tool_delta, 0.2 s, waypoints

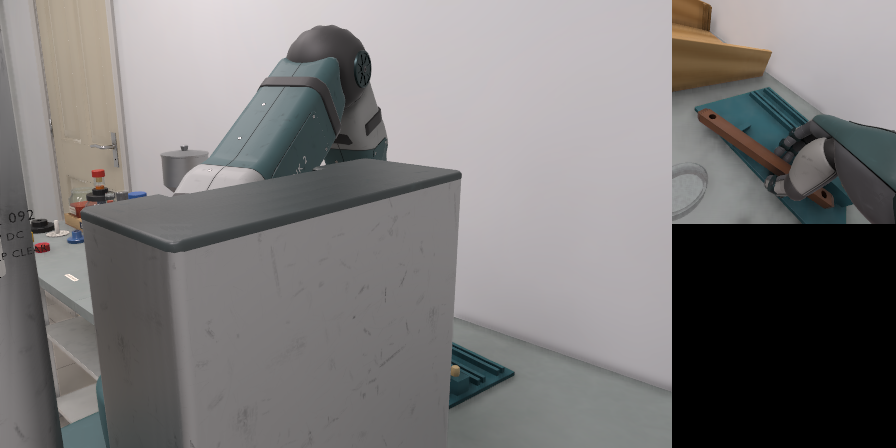R 98 522 944, -13 98 12, 66 0 75, 29, tips 15 25 124, 24 68 126, 6 69 126. Base. Camera 555, 0 26 97, 100 0 0

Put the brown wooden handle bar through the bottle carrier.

R500500500500500500492t500504500i500493499m500494499 B500500500
